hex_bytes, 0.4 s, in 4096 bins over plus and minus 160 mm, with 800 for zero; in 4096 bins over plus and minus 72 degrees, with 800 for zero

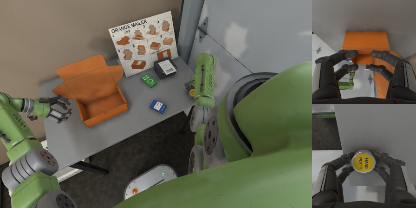R 236 729 506, 0 100 0, -47 0 88, 41, tips 19 -29 147, 18 27 146, -18 27 146, -18 -29 146. L -432 628 335, 57 77 30, -46 0 89, 26, tips 18 21 131, 18 -21 130, -18 -21 130, -18 21 130. Base. Camera 1550, 0 86 50, 100 0 0

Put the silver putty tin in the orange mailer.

81A80E4E6800800800CB8800800800800800800800800800800800800800800800800800800C9A800800800800800800800800800800800800800800800
